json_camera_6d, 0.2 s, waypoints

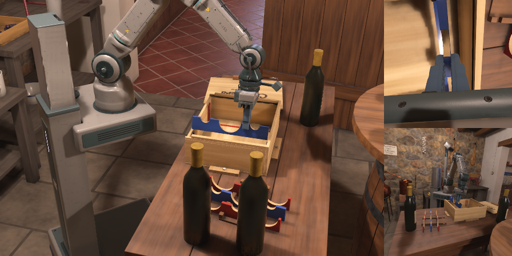R 176 -10 1536, -5 93 36, -27 33 -90, 8. Base. Camera 913, 0 -86 -50
{"arm": {"position": [0.176, -0.010, 1.536], "rotation": [0.961, 0.143, -0.236, -0.271, 0.330, -0.905], "gripper": 0.008}, "base": [0.000, 0.000, 0.000]}

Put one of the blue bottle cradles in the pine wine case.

{"arm": {"position": [0.176, -0.004, 1.538], "rotation": [0.961, 0.143, -0.235, -0.270, 0.330, -0.905], "gripper": 0.000}, "base": [0.000, 0.000, 0.000]}
